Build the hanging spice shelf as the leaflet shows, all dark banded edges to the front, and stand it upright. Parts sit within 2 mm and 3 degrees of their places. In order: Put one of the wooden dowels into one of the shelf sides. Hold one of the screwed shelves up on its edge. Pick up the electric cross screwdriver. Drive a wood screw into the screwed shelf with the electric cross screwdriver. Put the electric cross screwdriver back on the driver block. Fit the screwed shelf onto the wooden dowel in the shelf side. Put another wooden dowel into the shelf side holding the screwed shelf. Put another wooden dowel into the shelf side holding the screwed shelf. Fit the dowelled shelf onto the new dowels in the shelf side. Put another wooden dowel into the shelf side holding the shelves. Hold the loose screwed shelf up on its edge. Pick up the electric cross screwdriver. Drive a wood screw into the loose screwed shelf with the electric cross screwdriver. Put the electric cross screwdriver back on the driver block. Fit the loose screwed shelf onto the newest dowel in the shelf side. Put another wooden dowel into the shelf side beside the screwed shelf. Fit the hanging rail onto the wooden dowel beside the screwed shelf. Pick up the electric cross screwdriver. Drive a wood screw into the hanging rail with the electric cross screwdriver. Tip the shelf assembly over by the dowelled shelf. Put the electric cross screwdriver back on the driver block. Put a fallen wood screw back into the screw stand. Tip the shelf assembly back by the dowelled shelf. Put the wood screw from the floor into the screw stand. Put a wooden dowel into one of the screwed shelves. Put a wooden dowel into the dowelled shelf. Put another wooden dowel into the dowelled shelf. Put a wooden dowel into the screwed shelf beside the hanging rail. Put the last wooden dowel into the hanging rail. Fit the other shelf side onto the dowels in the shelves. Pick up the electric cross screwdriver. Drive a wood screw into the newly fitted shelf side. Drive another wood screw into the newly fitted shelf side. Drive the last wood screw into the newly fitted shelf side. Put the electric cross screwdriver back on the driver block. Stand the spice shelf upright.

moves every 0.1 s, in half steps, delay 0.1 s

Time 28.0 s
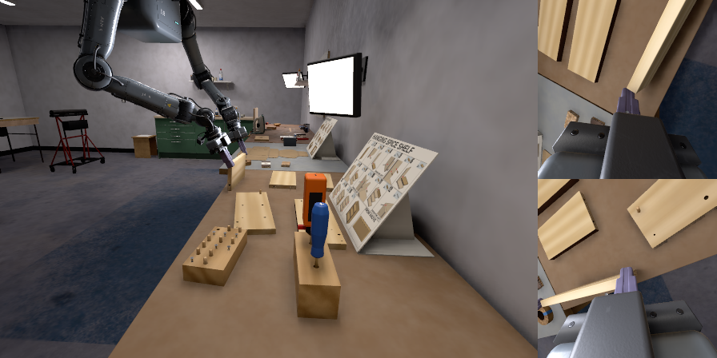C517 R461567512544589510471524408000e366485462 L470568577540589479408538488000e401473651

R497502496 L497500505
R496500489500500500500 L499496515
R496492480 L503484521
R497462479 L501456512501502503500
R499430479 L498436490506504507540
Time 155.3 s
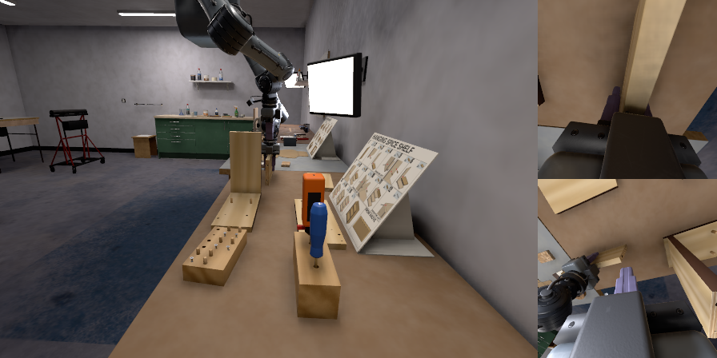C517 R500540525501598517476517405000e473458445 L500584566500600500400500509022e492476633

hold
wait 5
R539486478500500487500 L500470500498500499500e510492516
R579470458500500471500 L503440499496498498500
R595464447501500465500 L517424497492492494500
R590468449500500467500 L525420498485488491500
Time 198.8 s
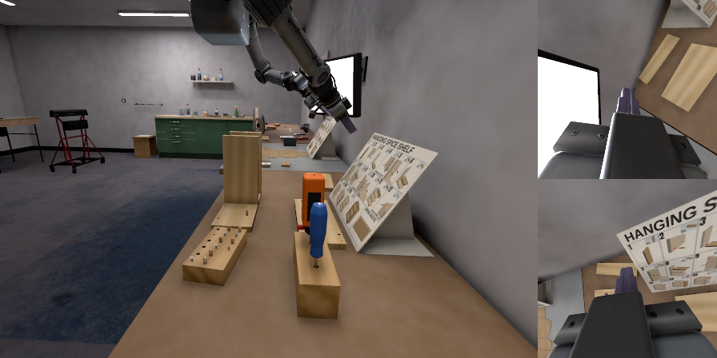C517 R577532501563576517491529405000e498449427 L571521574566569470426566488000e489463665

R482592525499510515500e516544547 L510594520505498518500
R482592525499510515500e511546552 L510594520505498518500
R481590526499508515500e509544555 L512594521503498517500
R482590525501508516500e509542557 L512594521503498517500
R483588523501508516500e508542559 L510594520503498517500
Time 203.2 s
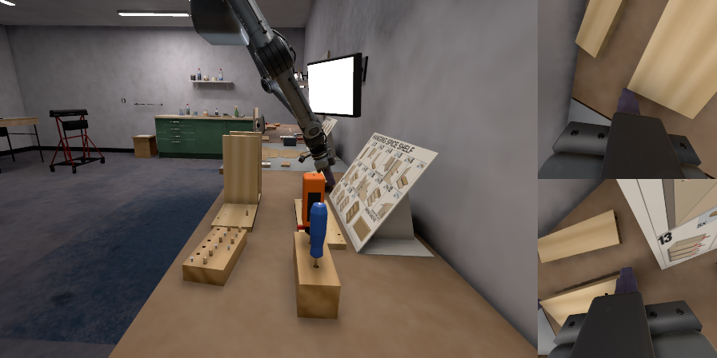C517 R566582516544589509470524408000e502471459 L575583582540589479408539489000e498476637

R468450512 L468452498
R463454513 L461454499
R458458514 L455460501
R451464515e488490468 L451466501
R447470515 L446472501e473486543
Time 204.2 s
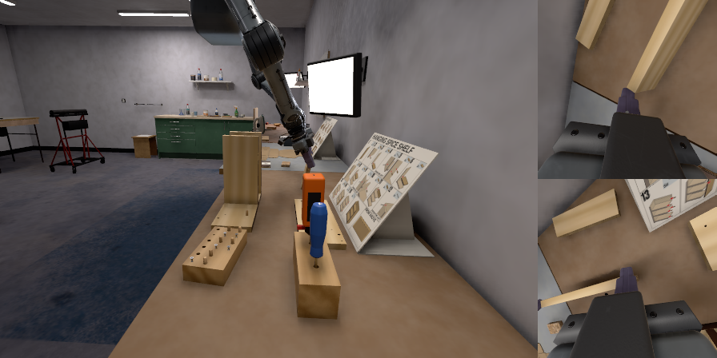C517 R543567520544589509470524408000e494468444 L551568586541589478409539489000e483470659

R478504510 L475506497
R488504507
hold
hold
R496502503 L496502498
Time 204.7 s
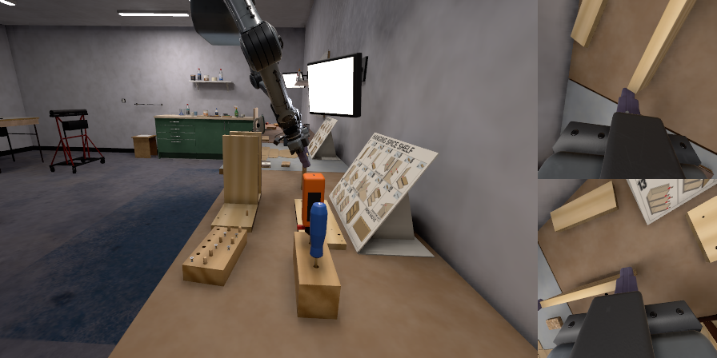C517 R540567520544589509470524408000e493468443 L549568586541589478409539489000e482470660

R496502498 L496500505
R496500489 L500496513
R498490481e501486483 L503484521
R499462479e501476470 L501456512503502504500
R499432479e495468458 L499436493505504509540
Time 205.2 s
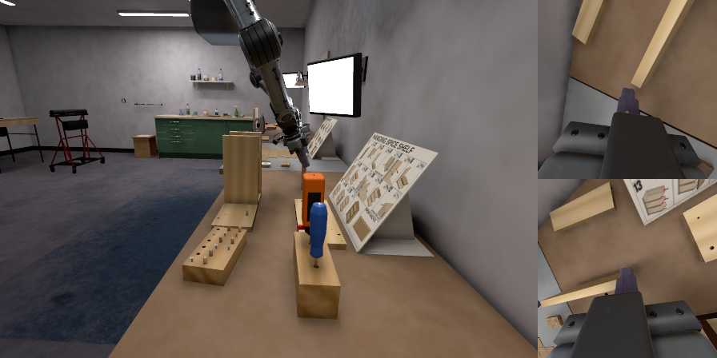C517 R539564517544589510470525408000e493465439 L548563589539590478408538490000e481467663

R500416482e492466456 L494452457510508516540
R501414483e490470460 L487480430517512521540
R501414483e487474465 L482496412518514524540
R500420487e487478472 L482500412519514526540
R499450493e493486486 L483502415519514526539
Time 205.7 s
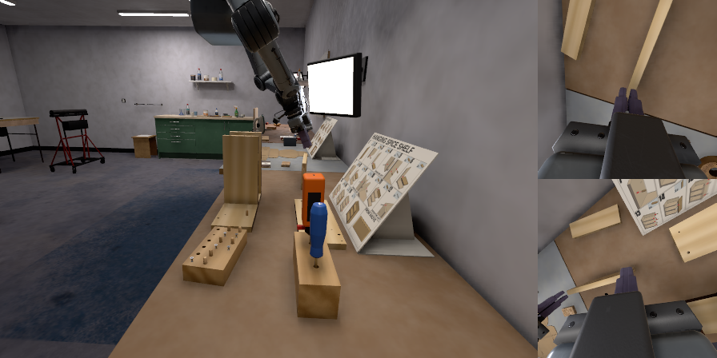C517 R539540513544589510470525408000e490457428 L544557571519597488402520504021e491475647

Re497496496 L483504415519512526500
R501500503 L483512423518512524500
L488518437513510519500
L492512465508506511500
L496504489
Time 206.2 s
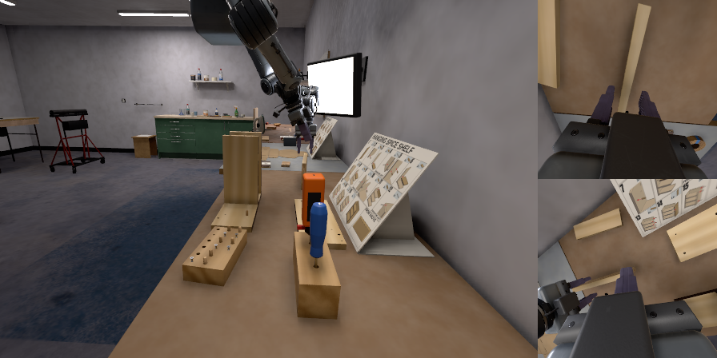C517 R539538512544589509470525408000e489457428 L541560554501600499401501515045e501479619

L498500499
hold
L501500498
hold
hold
hold
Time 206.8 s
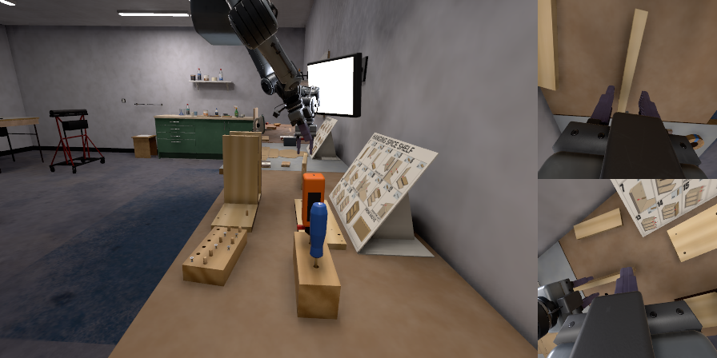C517 R539538513544589510470525408000e489457428 L541560554501600500401501515045e501479618

L503530499499500502500
L505562498
L503584499499500502500
L501592498
L500576500
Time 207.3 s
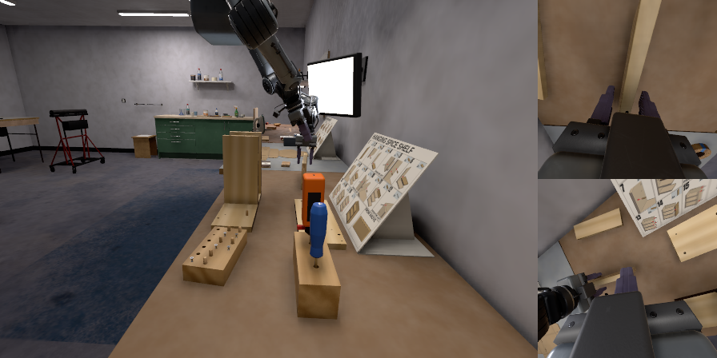C517 R539538513544589510470525408000e489457428 L541577553499600500401499515045e503478615

L500552500
L500526500
L500508500
hold
L502500501501500498460
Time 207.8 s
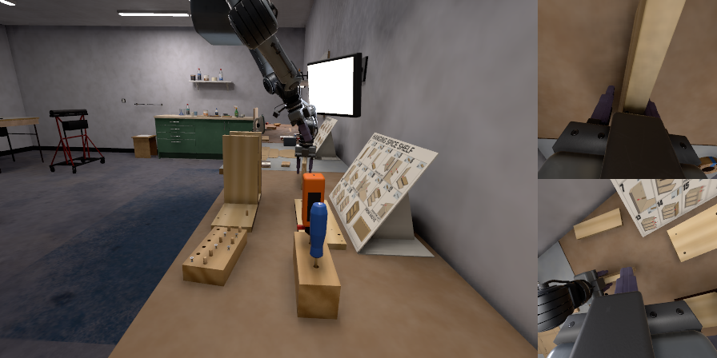C517 R539538513544589510470525408000e489457428 L541584553499600499401499515045e503478612

L500500500500500500460
L500500500500500500460
L500500500
L500500500500500500463
hold
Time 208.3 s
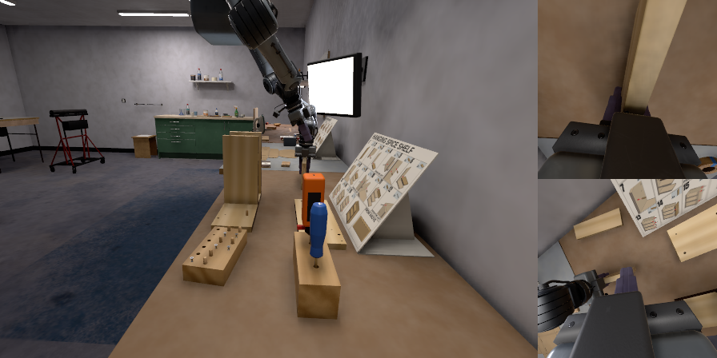C517 R539538513544589510470525408000e489457428 L541584553500600500401500515022e503478612

hold
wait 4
R531482477499496493500 L499470497
R564466453498490486500 L501440498498498499500
R579458440500490482500 L511424496489492495500
R575460443500490482500 L514422498483488490500
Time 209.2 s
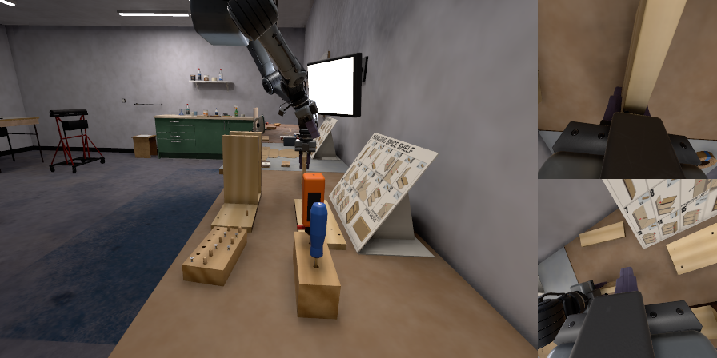C517 R550532504551585512477526406000e489450422 L542573553502600496401502512022e501479618

R572460445500490482500e497454468 L515428501477484487500
R575458444500490482500e498456472 L518438495474482485500
R575458444500490482500e494460475 L520442496472480485500
R575460444500490480500 L520442496472480485500
R574460446500490480500 L521442499475480484500
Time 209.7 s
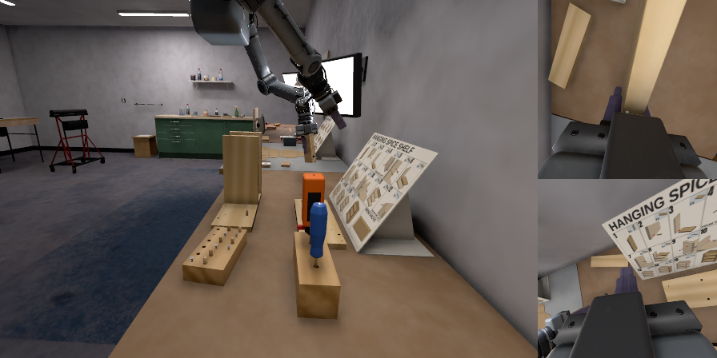C517 R570521489564575517491529405000e488439415 L547556552518595474402516492022e493479636

R568460450500490482500 L520440496475482484500
R541476469 L520440496472482485500
R514492489 L521440499472480485500
L520440500473480483500e472486542
L520438500473482483500
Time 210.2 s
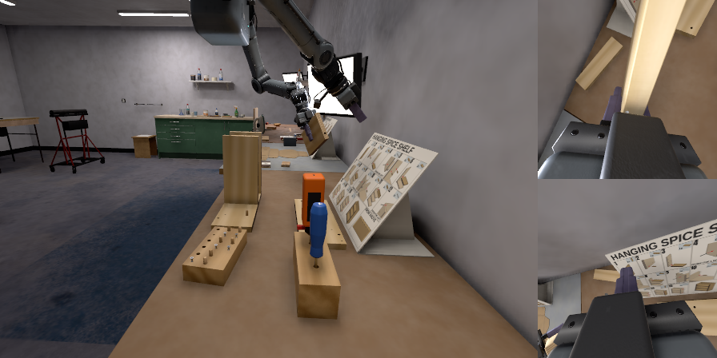C517 R580516482568570520498529404000e487435413 L552540551538582456408526469022e485476649

L521438499472482485500
L521440499472480485500
L518438500473480483500
L519438502475480484500
L520438500475480484500
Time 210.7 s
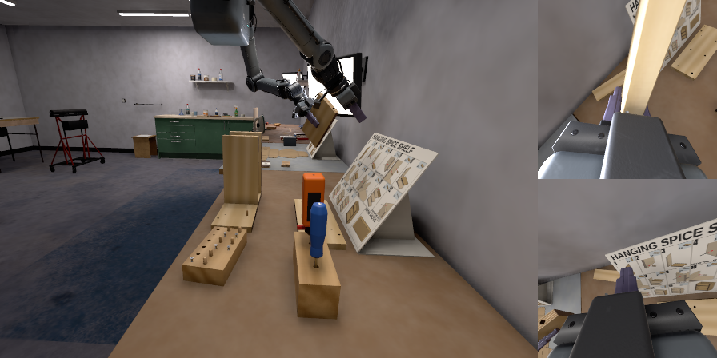C517 R579516482568570520498529404000e487435413 L558523552558562446420527446022e476475655

L520436500473480483500
L519436502472482485500
L519438502472482485500
L519436502473480483500
L516438503475480484500
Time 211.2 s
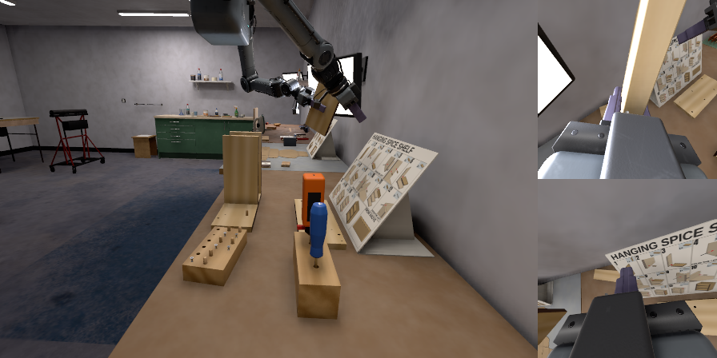C517 R580516482568570520498529404000e487435413 L563505552575537445436521426022e467476654

L518436504474480485500
L520436505472480485500
R501500498 L518438504473480483500
L517438506473480483500e487516467
L515436505472480485500
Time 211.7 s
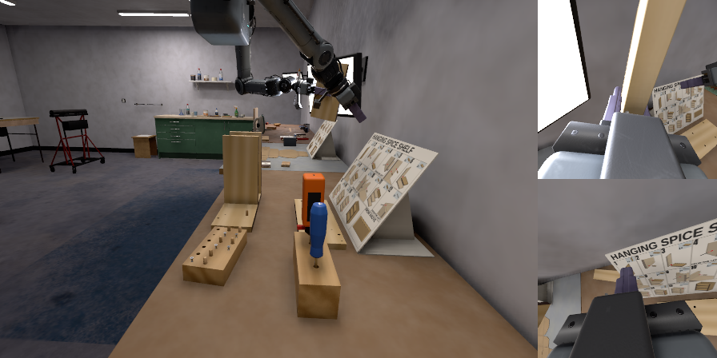C517 R579516482568570520498529404000e487435413 L568488553589512455454508412022e461481646

L515440505475482486500
L510464502485490491500
L504488502
hold
hold
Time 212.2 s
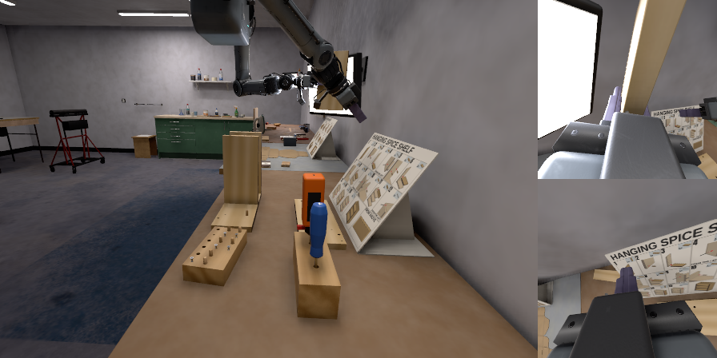C517 R580516482568570520498529404000e487435413 L570480554592500462462500408022e460483641

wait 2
B499499500
B496495502
B493490504
B489485505
B485480507
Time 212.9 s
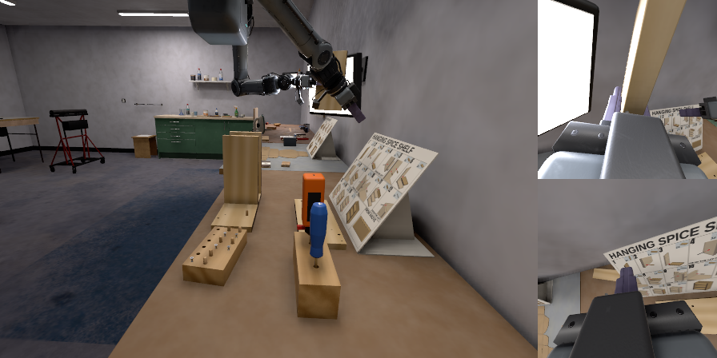C517 R577516479568570520499529404000e485435410 L567480552593500462462500407022e456483637

B481475509
B478471510
B474466512
B471462514
L499498497500498500500 B469459515
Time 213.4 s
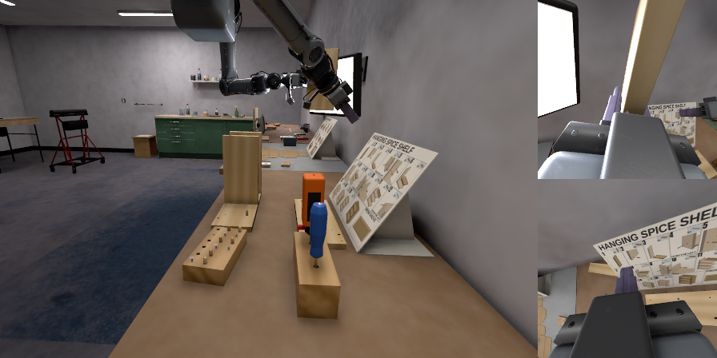C517 R567516468567570523503529404000e478435394 L553480540594500466466500406022e439483621

B467455516
B464452517
L500500500 B462449518
B461447519
B460445519
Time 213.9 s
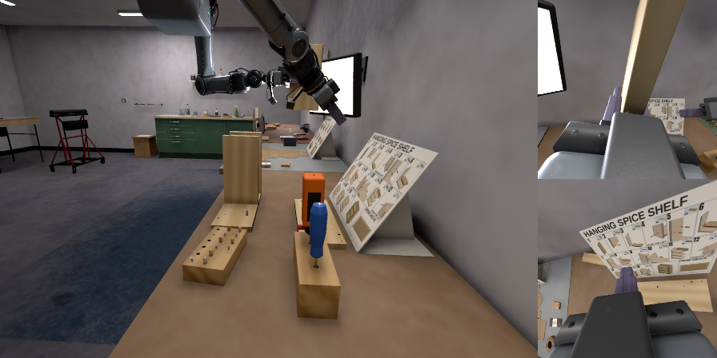C517 R552516449566570528509529405000e468435370 L533480520596500474474500404022e414483592

B458444520
B457443521
B457442521
B458442520
B458443520
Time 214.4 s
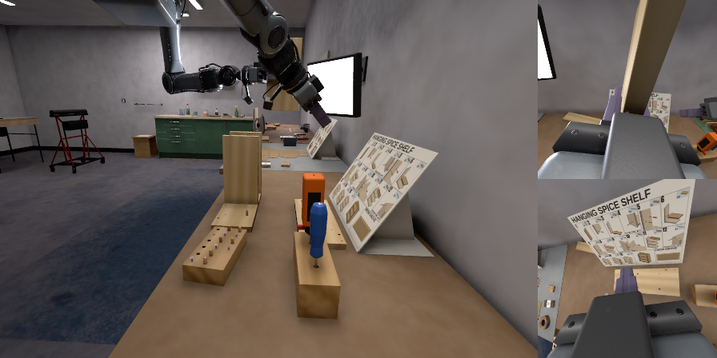C517 R535516426563570533517529406000e458435340 L512480495598500481481500402022e387483558

B458444520
B459445520
B460447519
B462449518
B464451517
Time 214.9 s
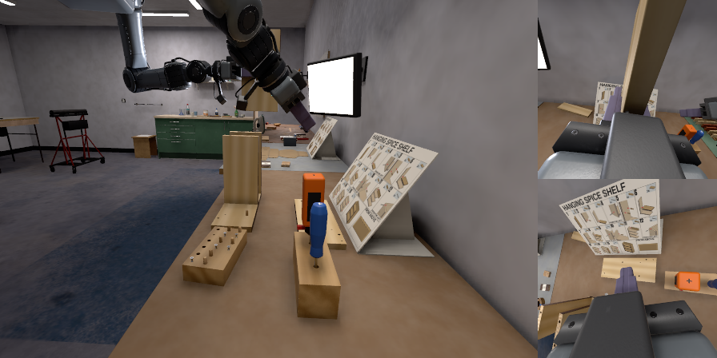C517 R522516402561570537524529407000e451435311 L493480469599500489489500401022e364483523

B466454516
B469458515
B472462514
B474466512
B477471511
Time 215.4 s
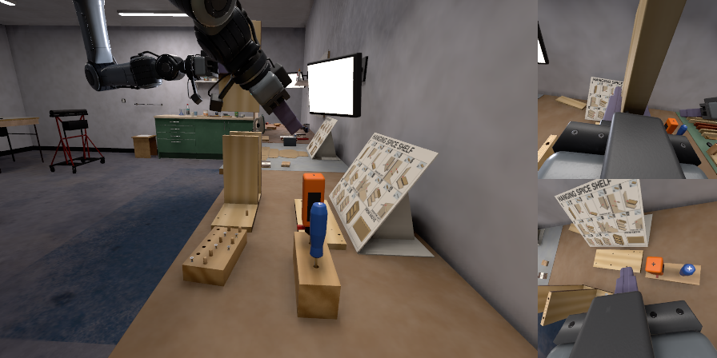C517 R513516384558570541529529409000e447435289 L480480449600500494494500400022e348483496

B481475509
B485479507
B488484506
B492490504
B496495502
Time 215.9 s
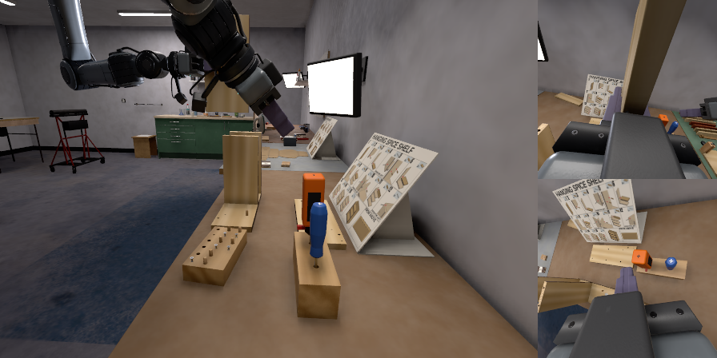C517 R509516376557570542531529409000e446435279 L474480440600500497497500400022e341483483

hold
hold
hold
hold
hold
R500504500 L500504500
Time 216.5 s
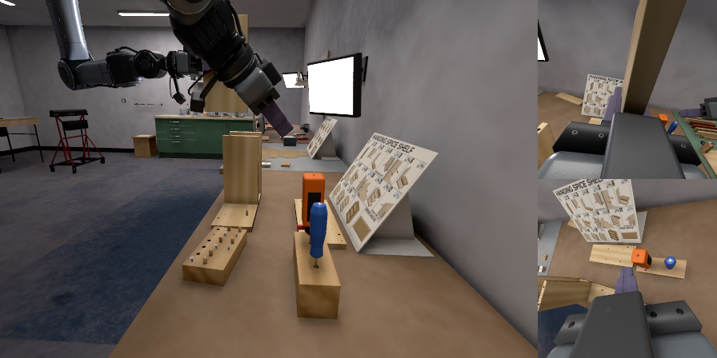C517 R509516376557570542531529410000e446435279 L474480440600500497497500400022e341483482

R500518500e500518500 L500518500e500518500
R500536500e500536500 L500534500e500536500
R500544500e500544500 L500542500e500544500
R502540501e500542500 L500540500e500542500
R500534500e501536498 L500532500e500540500
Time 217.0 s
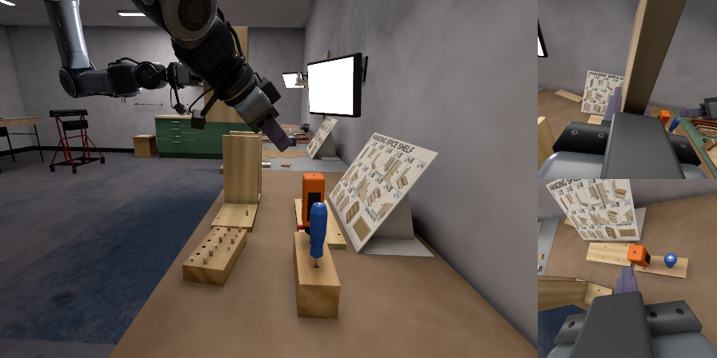C517 R509525376557570542531529410000e446444279 L474489440600500497497500400022e341492482

R500518500e501522498 L500518500e500524500
hold
hold
hold
hold
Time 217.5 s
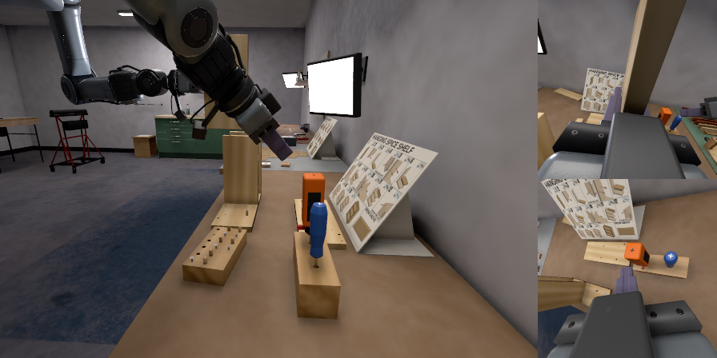C517 R509527376557570542531529410000e446447279 L474492440600500497497500400022e341495482

R467518522493506506500 L505540504
R435534545486514511500 L508582506
R422540558483516512500 L507600510
R424538555482518514500 L508600506500502500500
R424538553482518514500 L508598506
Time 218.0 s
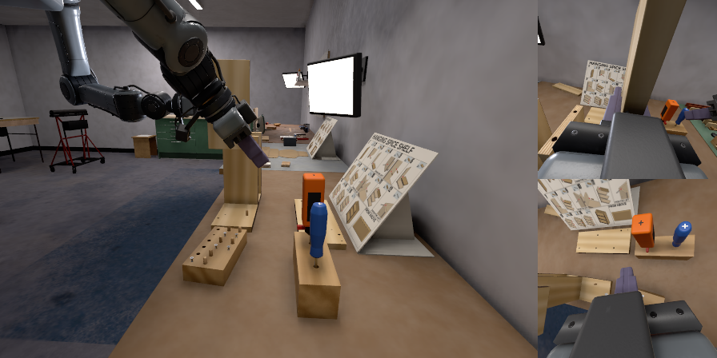C517 R493535386554579527518520404000e449458290 L476512441600500496496500400022e342496480

R426536554483516512500e501572582 L507596508
R424538555482516514500e482588591 L507596508
R424538553482516514500e450604598 L510596507
R426540549485516513500 L508594506499502502500
R432544546485516513500 L505588504
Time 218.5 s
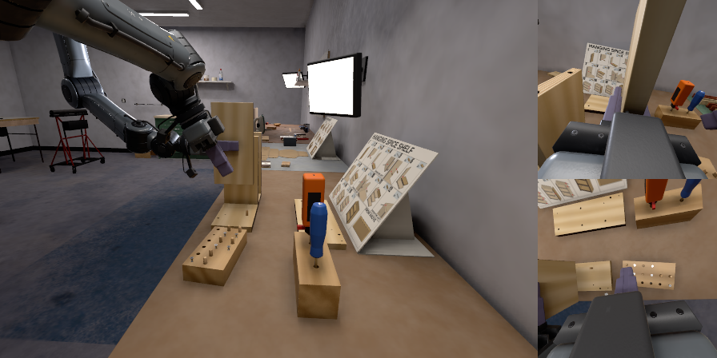C517 R473545401547588507502507400000e441482314 L479539443600499495495500400022e349498472

R448552535487512509500 L505578504
R465554523491508505500 L503566504
R488532507 L503538499
R496510503
hold
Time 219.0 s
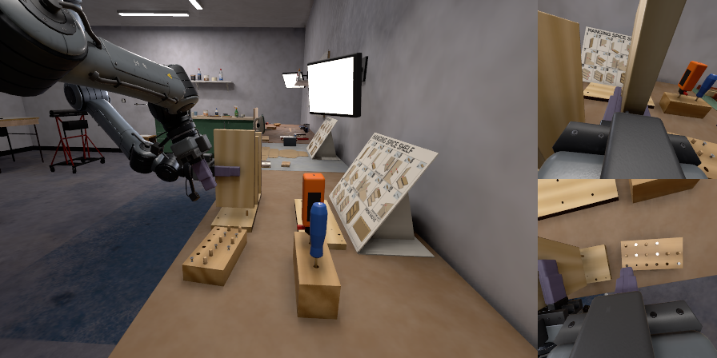C517 R465555406543590498495500400000e436488324 L479553443600500495495499400022e356499465

hold
hold
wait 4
R501500503 L504498502
hold
hold
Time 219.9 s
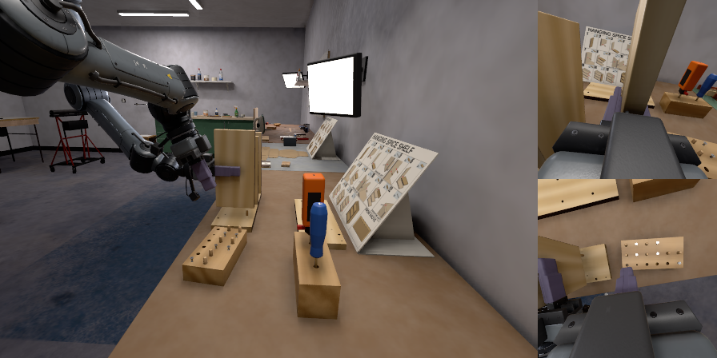C517 R465555407543590498495500400000e436488325 L479553444600500495495500400022e356499466

hold
L500508500501500498500
L500516500
L500514500501500498500
L500508500
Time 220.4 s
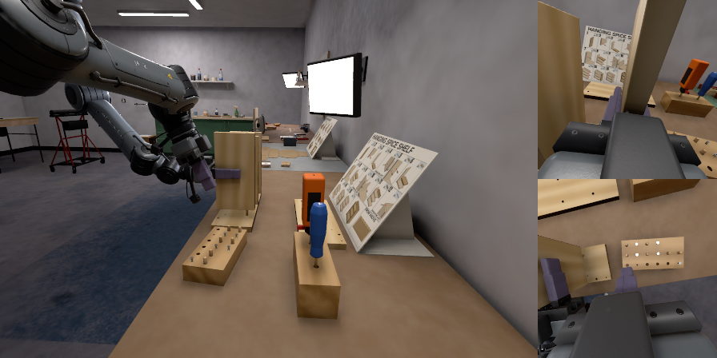C517 R465555407543590498495500400000e436488325 L479555444600499495495500400022e358500464

L500506500
L500506500
L500508500
L501510503
L502514501
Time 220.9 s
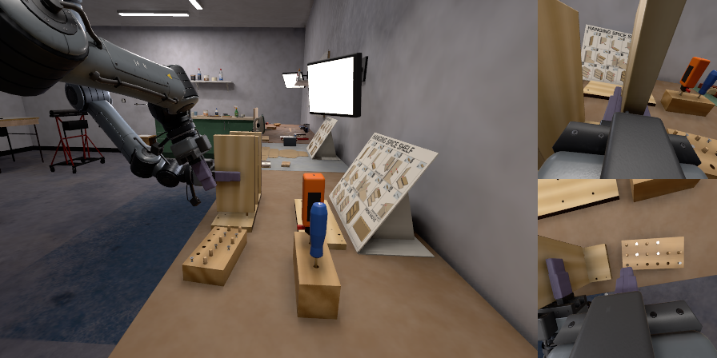C517 R465555407543590498495500400000e436488325 L479557444600499495495500400022e359500462

L502514501502500501500
L502512501
hold
hold
L499514502
L499518502
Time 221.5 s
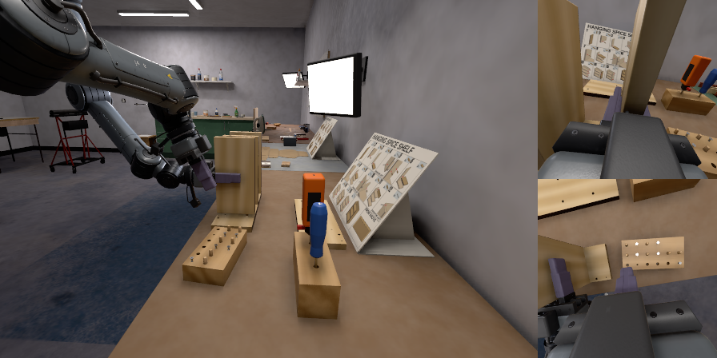C517 R465556407543590498495500400000e436487325 L479558444600499495495500400022e360500462

L502522501
L500524500
L500526500
L499528502
hold
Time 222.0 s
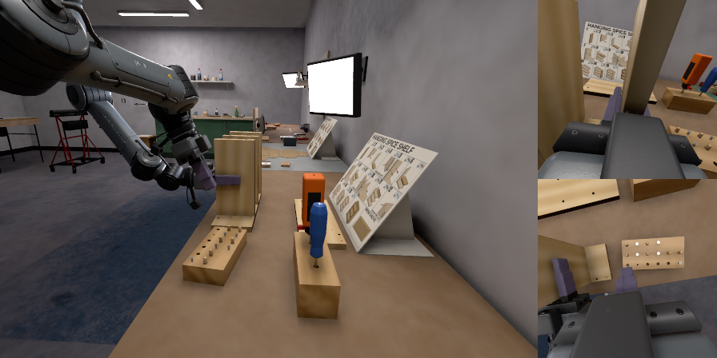C517 R465556407543590498495500400000e437487325 L479560444600499495495500400022e361499460

L499524502
hold
hold
R541486477499500497540 L499512502
R581474459499500493540 L500502500
R596470450500498491540e542464462 L500500500
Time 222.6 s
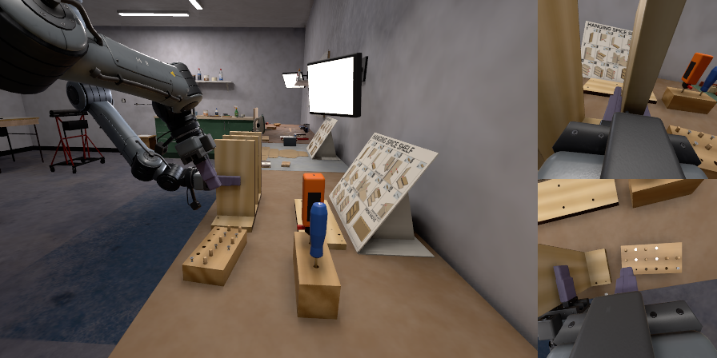C517 R474553402545589497495500400000e439486321 L479560444600500495495500400022e361500461

R595470454500498491540e546456464 L500498500501502498500
R595468452500500491540e541454464
R595470452500500491540 L500498500501500498500
R595472452500498491535
R595470452500498491500
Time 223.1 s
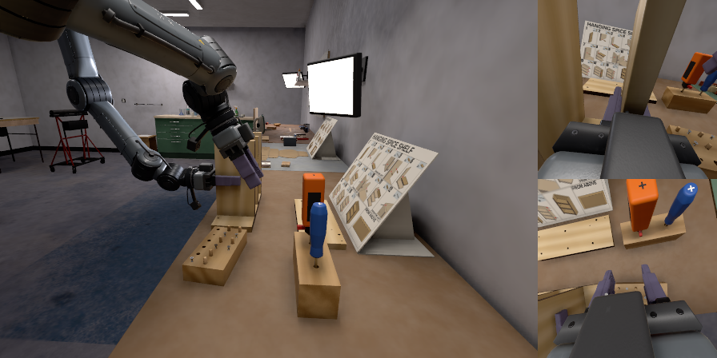C517 R500545389552585498496500400064e450473311 L479560444600500495495500400022e361500461

R595470454500500491500
R587472457500500491500e527458475
R552484474 L499498502502500496500
R518494491
hold
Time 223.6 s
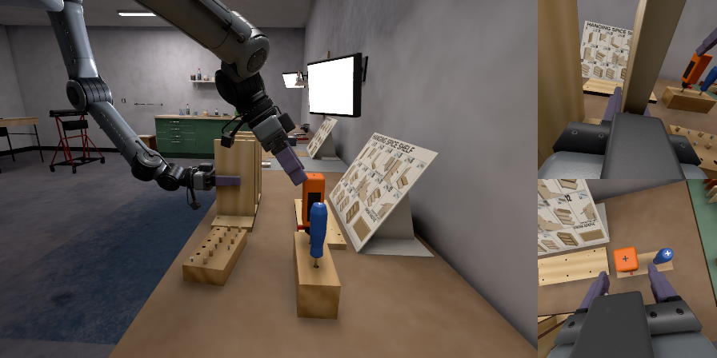C517 R517539380557582498497500400070e455465306 L479560444600499494494500400022e361500461

R499500502501500498500
hold
hold
hold
Re489512499
Re470532499
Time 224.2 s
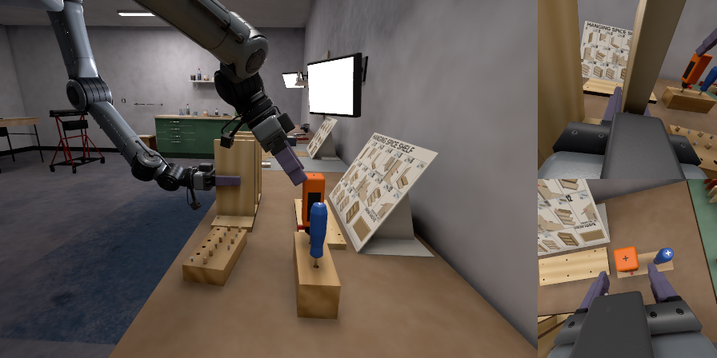C517 R517539380558582498497500400070e454466305 L479560444600499495495500400022e361500461

R499502502e454544498
Re452546499
Re453544502
Re452542504
Re455538507
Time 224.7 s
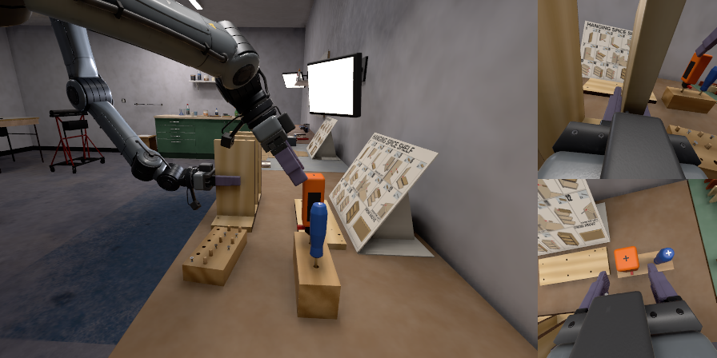C517 R517539381557582498497500400070e441479306 L479560444600499495495500400022e361500461

Re457534511
Re458532514
Re459528516
Re462526520
Re465526523
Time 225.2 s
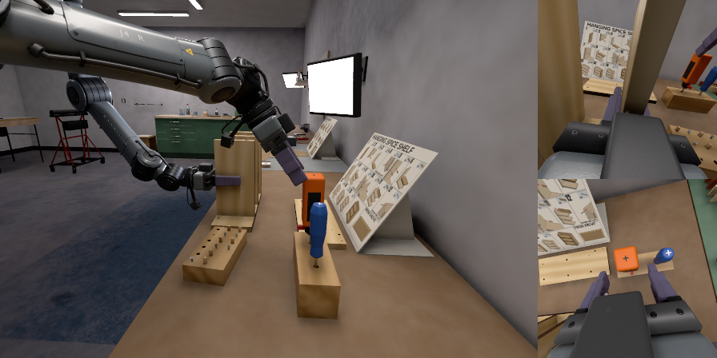C517 R517539381557582499497500400070e429488311 L479560444600499495495500400022e361500461

Re466524526
R500500500e469522529
Re477516525
hold
hold
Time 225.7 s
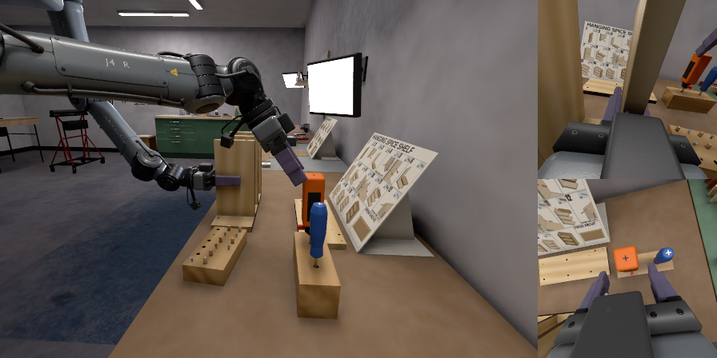C517 R517539381557582499497501400070e422493317 L479560444600499494494500400022e361500461

hold
hold
R521530499498500499500
R542558495
R546562497499498497500
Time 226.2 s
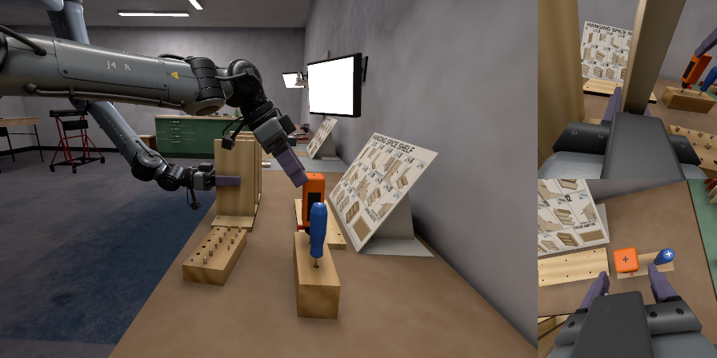C517 R520544380558582497497499400070e424493320 L479560444600499494494500400022e361500461

R539554501
R531542499
R522530501
R511516501
R504506502
